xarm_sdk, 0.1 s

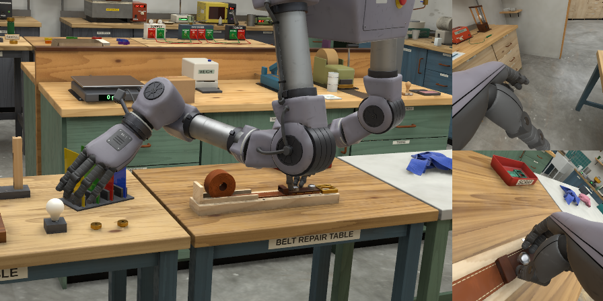R 324 -412 59, 0 0 -100, 6 -100 0, 30, tips 15 24 124, 22 69 125, 5 70 126, -11 41 65, -27 38 59. L 328 412 248, 48 9 -87, 17 -98 0, 96, tips 15 12 123, 26 -105 124, 5 -106 125, -16 -106 122, -40 -102 103. Base. Camera -664 1326 682, 56 -79 -26, -80 -59 6
right.set_servo_cartesian([323.6, -412.2, 59.0, 179.7, -0.1, 3.4])
right.set_gripper_position(269)
right.move_thumb(14.8, 24.3, 124.2)
right.move_index(22.5, 69.5, 125.3)
right.move_middle(5.0, 70.0, 125.7)
right.move_ring(-11.4, 40.6, 65.5)
right.move_little(-27.1, 37.6, 59.0)
left.set_servo_cartesian([328.3, 412.2, 247.6, -179.8, -29.1, 9.9])
left.set_gripper_position(850)
left.move_thumb(15.0, 12.0, 123.1)
left.move_index(25.9, -105.4, 124.4)
left.move_middle(5.0, -106.2, 125.3)
left.move_ring(-16.1, -106.4, 121.7)
left.move_little(-39.7, -102.0, 103.2)
base.move(0.0, 0.0, 0.0)

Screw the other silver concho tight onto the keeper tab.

right.set_servo_cartesian([322.8, -411.5, 57.9, 179.8, -0.2, 3.3])
right.set_gripper_position(229)
right.move_thumb(14.8, 27.3, 124.2)
right.move_index(22.5, 66.4, 125.3)
right.move_middle(5.0, 66.0, 124.7)
right.move_ring(-11.4, 40.6, 65.6)
right.move_little(-27.1, 37.6, 59.1)
left.set_servo_cartesian([328.2, 412.2, 247.6, -179.8, -29.1, 9.9])
